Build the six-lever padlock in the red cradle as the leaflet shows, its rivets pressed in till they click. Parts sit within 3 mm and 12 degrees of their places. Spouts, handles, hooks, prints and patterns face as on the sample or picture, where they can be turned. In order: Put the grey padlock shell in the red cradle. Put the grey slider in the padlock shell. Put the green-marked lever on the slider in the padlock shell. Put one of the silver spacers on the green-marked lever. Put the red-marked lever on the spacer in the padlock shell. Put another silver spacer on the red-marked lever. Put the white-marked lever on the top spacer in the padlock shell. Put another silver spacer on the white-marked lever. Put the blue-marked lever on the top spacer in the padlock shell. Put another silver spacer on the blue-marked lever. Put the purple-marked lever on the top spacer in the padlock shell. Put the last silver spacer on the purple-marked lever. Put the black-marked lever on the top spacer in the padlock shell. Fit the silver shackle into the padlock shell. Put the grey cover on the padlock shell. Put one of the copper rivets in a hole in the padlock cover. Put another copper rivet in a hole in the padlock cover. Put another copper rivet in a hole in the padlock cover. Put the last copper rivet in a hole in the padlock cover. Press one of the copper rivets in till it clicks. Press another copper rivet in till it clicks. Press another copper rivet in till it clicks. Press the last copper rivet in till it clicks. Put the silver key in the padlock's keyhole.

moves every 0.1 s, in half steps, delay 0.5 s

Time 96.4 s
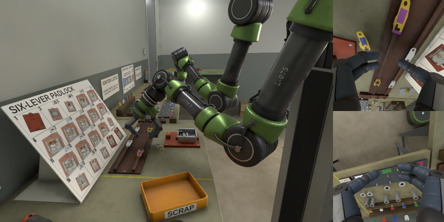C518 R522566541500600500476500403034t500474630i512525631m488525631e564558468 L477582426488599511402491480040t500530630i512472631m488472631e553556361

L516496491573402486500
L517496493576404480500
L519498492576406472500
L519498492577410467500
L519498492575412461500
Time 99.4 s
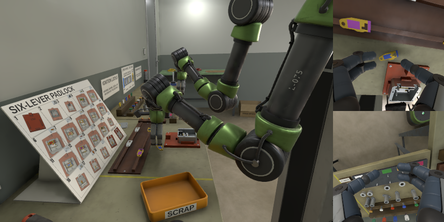C518 R522566541500600500476500403034t500474630i512525631m488525631e564558468 L491585423498600505498495600048t500533630i512468631m488468631e556559351

L502512499
L502526499
L503534498
L503530498
L503524498
L502520499
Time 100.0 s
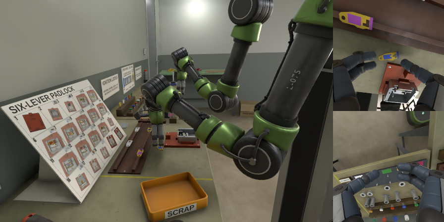C518 R522566541500600500476500403034t500474630i512525631m488525631e564558468 L491586423500600502492498600048t500533630i512468631m488468631e555559353

hold
hold
hold
Lt500496500i500504500m500504500
Lt500495500i500505500m500505500
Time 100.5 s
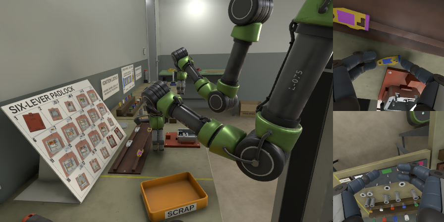C518 R522566541500600500476500403034t500474630i512525631m488525631e564558468 L491591423500600502492498600048t500533630i512468631m488468631e557559352

hold
Lt500499500i500501500m500501500
L502502496t500497498i500502499m500502499
Lt500496498
Li500502499m500503499
Lt500496499
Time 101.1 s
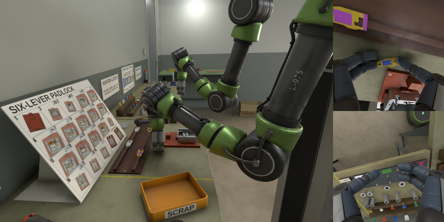C518 R522566541500600500476500403034t500474630i512525631m488525631e564558468 L491592423500600502492498600042t500530630i512471631m488471631e557559352

Li500502500
L502492496
L502484496
L502474499
L502470499t500496499m500505499
L502476499
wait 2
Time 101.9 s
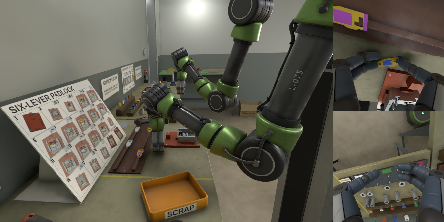C518 R522566541500600500476500403034t500474630i512525631m488525631e564558468 L491592423500600502492498600038t500529629i512475630m488471630e557559351

hold
hold
L503476501502504499500
L509454503502508499500
L542442519503520501500
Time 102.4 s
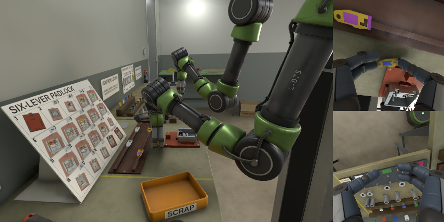C518 R522566541500600500476500403034t500474630i512525631m488525631e564558468 L491588423500600502492498600038t500528629i512475630m488471631e556559352

L579448538501530502500i500501500m500506498
L612466554500540500500
L626482559500542500500
L614494553500538500500
L592500541502530499500
L559502525502520499500
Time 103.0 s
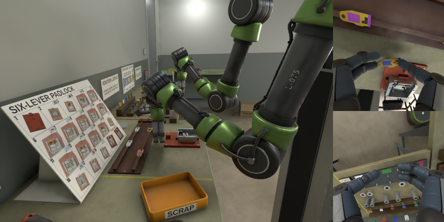C518 R522566541500600500476500403034t500474630i512525631m488525631e564558468 L493582425500600503498497600038t500528629i512475630m488471631e555558353

hold
hold
L504500499
hold
hold
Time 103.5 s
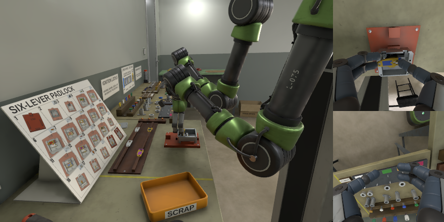C518 R523566541500600500476500403034t500474630i512525631m488525631e564558468 L514579435500600503522497597037t500528629i512476630m488471631e559559354

L502504499
L503510501
L503514501497500499500
L503512501
L502508499
L502506499
hold
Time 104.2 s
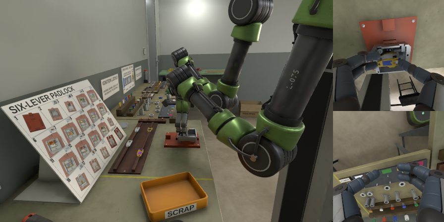C518 R522566541500600500476500403034t500474630i512525631m488525631e564558468 L517580436501600503525497597037t500528629i512476630m488471631e560559354

hold
hold
Lt500497500
Lt500499500m500503499
Lt500501500m500499500
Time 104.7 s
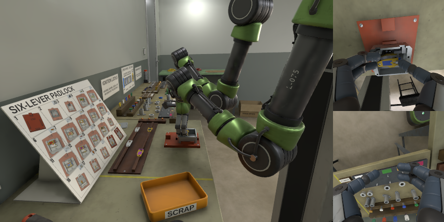C518 R522566541500600500476500403034t500474630i512525631m488525631e564558468 L517582437501600502525498597037t500528629i512476630m488471631e560559354

Lt500502499i500498500m500498500
Lt500504500i500496500m500496501
Lt500504500i500495500m500495502
Li500495500m500498500
Lm500499500
Li500497500
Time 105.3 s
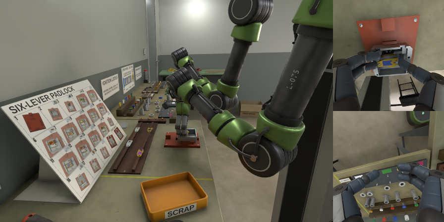C518 R522566541500600500476500403034t500474630i512525631m488525631e564558468 L517582437501600502525498597037t500528629i512476630m488471631e560559354

Lt500501501i500496502
hold
hold
L502488496t500493500i500507500m500507499
L501476497504504502500t500488500i500512500m500512499
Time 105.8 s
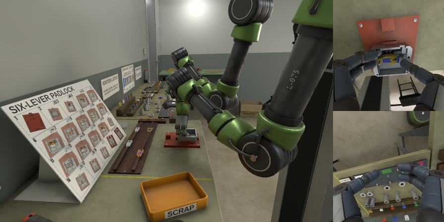C518 R522566541500600500476500403034t500474630i512525631m488525631e564558468 L517582437501600502525498597046t500532629i512471629m488467632e560559354

L497466499513520508500
L489466502524540517500t500494499i500506499m500506499
L480474506533566531500t500496500i500505500m500505500
L472484509538584542500t500498499i500502499m500502499
L465490512538594552500t500498500i500503500m500503500
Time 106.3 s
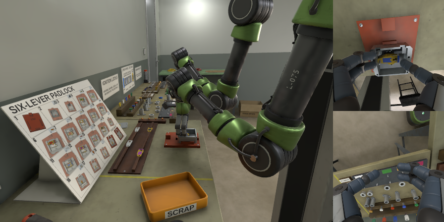C518 R522566541500600500476500403034t500474630i512525631m488525631e564558468 L517582437501600502525498597043t500530630i512470631m488470631e560559354

L463496516534598559500t500498499i500501499
L459498518526598567500t500496498i500503499m500503499
L459500518518596572500t500499500i500501500m500501500
L459500521509594576500t500501501i500500501
L459500521499592580500i500499501
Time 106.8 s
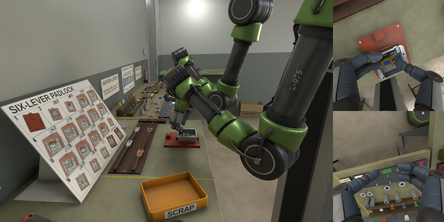C518 R522566541500600500476500403034t500474630i512525631m488525631e564558468 L513577438489597521558489581023t500520629i512481631m488480630e561559352

L457500522491590582500
L457500522483588585500
L457500522476584585500
L455498523468582585500
L455498523460580583500
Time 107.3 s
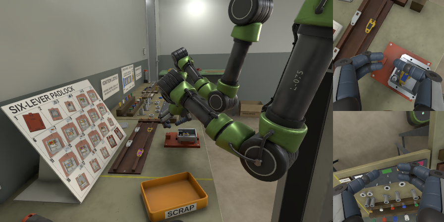C518 R522566541500600500476500403034t500474630i512525631m488525631e564558468 L504577442470582548594518528020t500519629i512482631m488482630e560559352

L454498522453580581500
L453498523447578578500
L453498523442578574500
L452496526437580567500
L454496525434580563500
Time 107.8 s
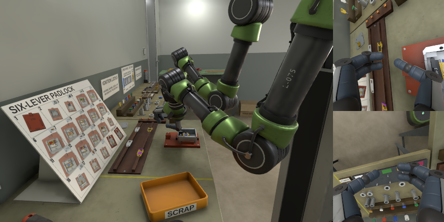C518 R522566541500600500476500403034t500474630i512525631m488525631e564558468 L495577447459569560569566472021t500520630i512482631m488482630e557558356

L454496525429584556500
L453496523427584550500
L453496523425588542500
L453496523426590534500
L453496523425592525500
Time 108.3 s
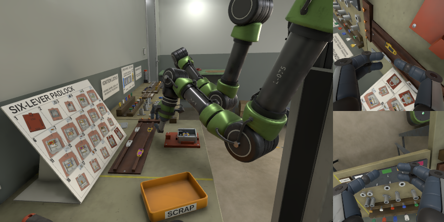C518 R522566541500600500476500403034t500474630i512525631m488525631e564558468 L485576453456569558505566425021t500520630i512482631m488482630e554556365

L453498523426594517500
L453500523428596508500
L453504523431598499500
L459510521434600489500
L464518518439598481500
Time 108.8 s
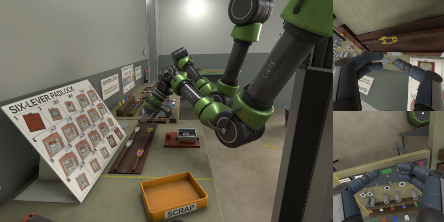C518 R522566541500600500476500403034t500474630i512525631m488525631e564558468 L476576458465582545442519421021t500520630i512482631m488482630e550551375

L475526510451582478500
L486530505464562479500
L496524501478538486500
hold
hold
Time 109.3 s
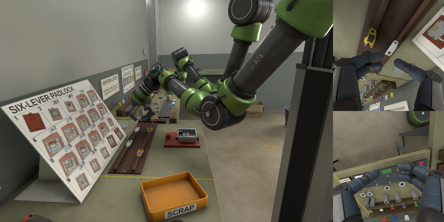C518 R522566541500600500476500403034t500474630i512525631m488525631e564558468 L467578462485597518404491472021t500520630i512482631m488482630e541543385

hold
hold
L502514496
L501526494
L503534493
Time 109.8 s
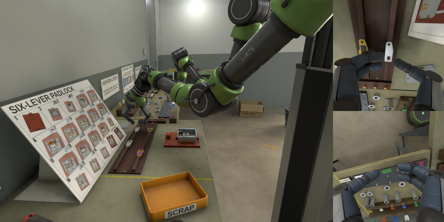C518 R522566541500600500476500403034t500474630i512525631m488525631e564558468 L465583463500600500400500508021t500520630i512482631m488482630e534535392

L501530494
L502522496
L502514496
hold
hold
hold
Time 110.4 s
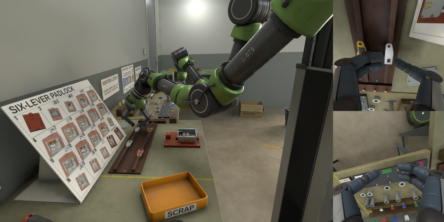C518 R522566541500600500476500403034t500474630i512525631m488525631e564558468 L465586463500600500400500508021t500520630i512482631m488482630e534536391

hold
L502498499t500495500i500505500m500505500
hold
Lt500495500i500505500
Lt500495500i500505500m500505500
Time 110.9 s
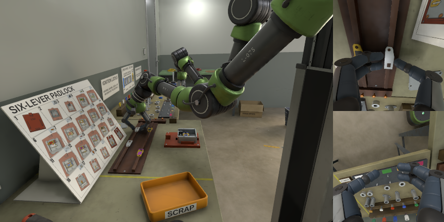C518 R522566541500600500476500403034t500474630i512525631m488525631e564558468 L465589462500600500400500508021t500520630i512482631m488482630e534536391

Lt500499499i500501499m500501500
Lt500497498i500502498m500501499
L501498497499500498500m500501499
L501492497t500497499i500502499m500502499
L501482497
L503474498
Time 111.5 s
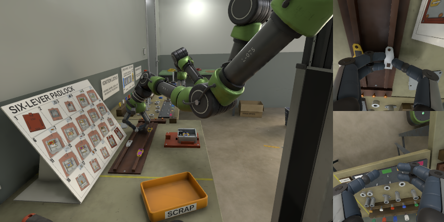C518 R522566541500600500476500403034t500474630i512525631m488525631e564558468 L465589462500600500400500508010t500514630i512487631m488487631e534536391

L503474498
L503482498
Li500502500
hold
hold
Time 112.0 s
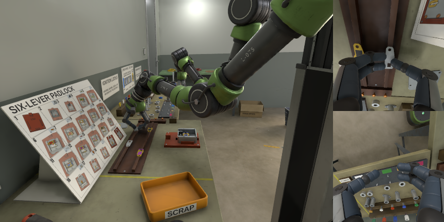C518 R522566541500600500476500403034t500474630i512525631m488525631e564558468 L465588462500600500400500508008t500513629i512488630m488487630e534536391

hold
L507478495
L516462491
L547458477
L580466462
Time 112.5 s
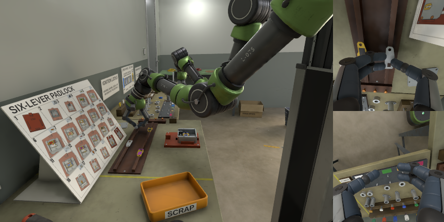C518 R522566541500600500476500403034t500474630i512525631m488525631e564558468 L465586462500600500400500508008t500513629i512488630m488488630e533536391

L609482447
L622490441
L628496439
L629498438
L629498438
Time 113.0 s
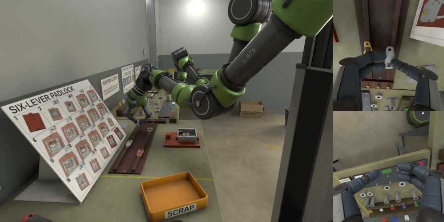C518 R522566541500600500476500403034t500474630i512525631m488525631e564558468 L468581461500600500400500508008t500513629i512488630m488488630e535537390

L629500438
L628500439500498500500
L625502441
L606504449
L582508461
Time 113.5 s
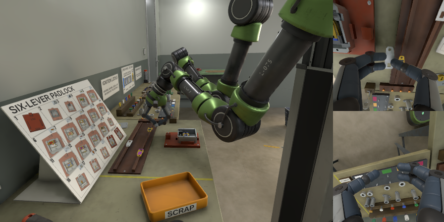C518 R522566541500600500476500403034t500474630i512525631m488525631e564558468 L492579450500600500400500508008t500513629i512488630m488488630e549549379

L549508476
L525504487
hold
hold
hold
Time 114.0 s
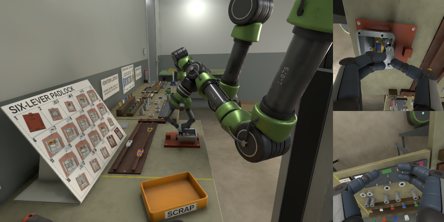C518 R522566541500600500476500403034t500474630i512525631m488525631e564558468 L515579439499600501400499507008t500513629i512488630m488488630e561557365

L502506499
L502510499
L502514499
L503514498
L503516498
L503516498
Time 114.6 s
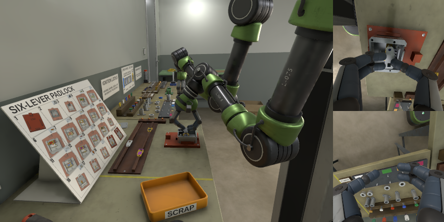C518 R522566541500600500476500403034t500474630i512525631m488525631e564558468 L519580437500600500400500507008t500513629i512488630m488488630e564558361

L501512497
hold
L501502497
hold
hold
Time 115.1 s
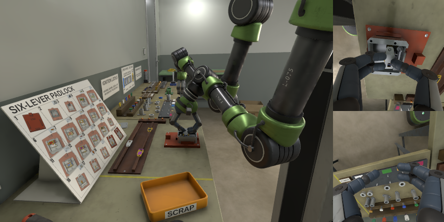C518 R522566541500600500476500403034t500474630i512525631m488525631e564558468 L519583437500600500400500507008t500513629i512488630m488488630e564558360

Li500502499
Lt500501500i500499500m500498500
Lt500505500i500495500m500495500
Lt500507500i500494500m500494500
hold
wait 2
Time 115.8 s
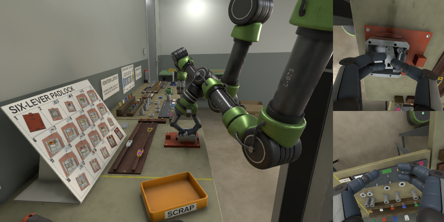C518 R522566541500600500476500403034t500474630i512525631m488525631e564558468 L519584437500600500400500507008t500513629i512488630m488488630e564558359

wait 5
L502488499
L499476496
L483468485
L458470471
L430478451
L407488435
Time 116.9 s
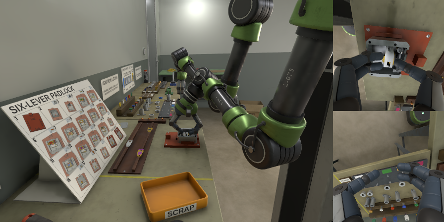C518 R522566541500600500476500403034t500474630i512525631m488525631e564558468 L519584437500600500400500507021t500520629i512482630m488482630e564558359

L393494426
L388498422500500500500
L386498423
L386498423
L386500423
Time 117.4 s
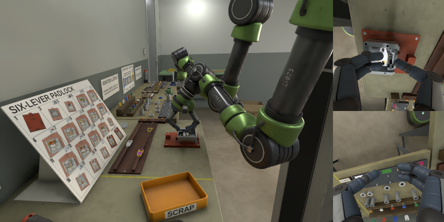C518 R522566541500600500476500403034t500474630i512525631m488525631e564558468 L513580433500600500400500507021t500520629i512482630m488482630e562558359

L391504427
L412516439
L441524456
L467522474
hold
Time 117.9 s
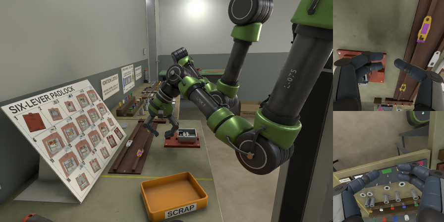C518 R522566541500600500476500403034t500474630i512525631m488525631e564558468 L493579420501600500400501507021t500520629i512482630m488482630e559558356

hold
hold
hold
L501512497500502500500
L501524497
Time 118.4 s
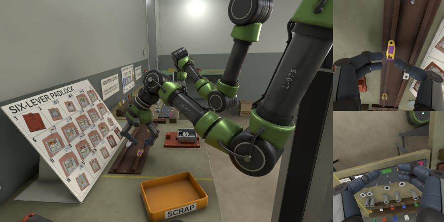C518 R522566541500600500476500403034t500474630i512525631m488525631e564558468 L476582409501600500400501507021t500520629i512482630m488482630e554558355

L501532497
L503530498
L503522498
L503516498
hold
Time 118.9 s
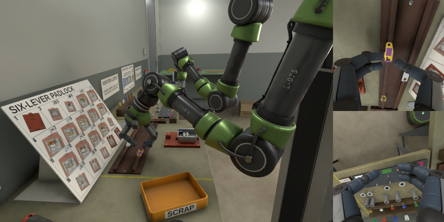C518 R522566541500600500476500403034t500474630i512525631m488525631e564558468 L476584408500600500400500508021t500520629i512482630m488482630e554558354

hold
hold
hold
Lt500496500i500505500m500505500
hold
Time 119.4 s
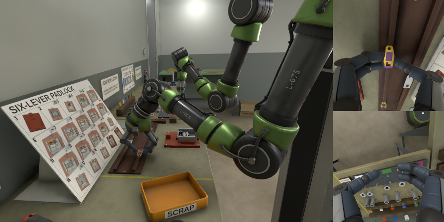C518 R522566541500600500476500403034t500474630i512525631m488525631e564558468 L476589408500600500400500508021t500520629i512482630m488482630e556559353

Lt500496500
Lt500496500i500505500m500505500
Lt500499500i500501500m500500501
Lt500498499i500501499m500501499
Li500501499m500501499
Lt500497499i500503499m500503499
L501496497t500497499
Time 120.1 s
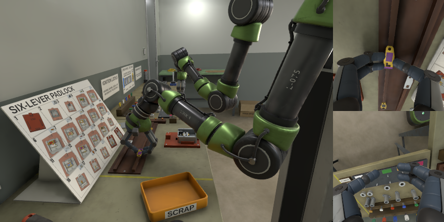C518 R522566541500600500476500403034t500474630i512525631m488525631e564558468 L476589408500600500400500508014t500517629i512486630m488486630e556559353

L501492497
L501484497
L502476499t500496498i500503499m500502499
L502474499
hold
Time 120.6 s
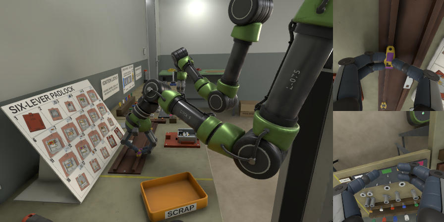C518 R522566541500600500476500403034t500474630i512525631m488525631e564558468 L476589408500600500400500508011t500515628i512487630m488487630e556559353

hold
hold
hold
L508480502
L518462509
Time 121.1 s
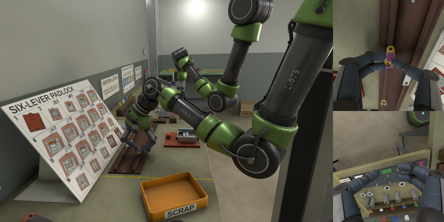C518 R522566541500600500476500403034t500474630i512525631m488525631e564558468 L476586408500600500400500508010t500515629i512487630m488488630e555558354

L549458529
L581468551500498500500
L608482569
L621490577500496500500
L625496579
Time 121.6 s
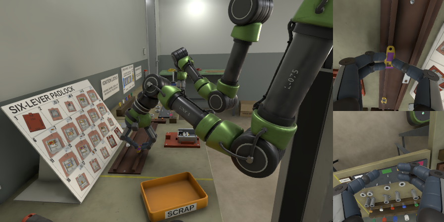C518 R522566541500600500476500403034t500474630i512525631m488525631e564558468 L476584408500600500400500508010t500515629i512487630m488488630e555558354

L625498579
L624500578500498500500
L620500575500498500500
L603504565
L581506551502498499500
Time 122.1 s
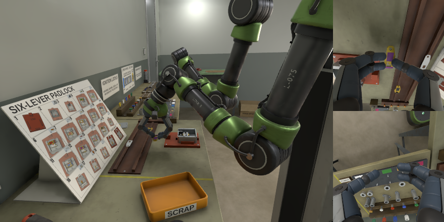C518 R522566541500600500476500403034t500474630i512525631m488525631e564558468 L492579420500600500400500507010t500515629i512487630m488488630e558558356

L550506531
hold
hold
L504500499
hold
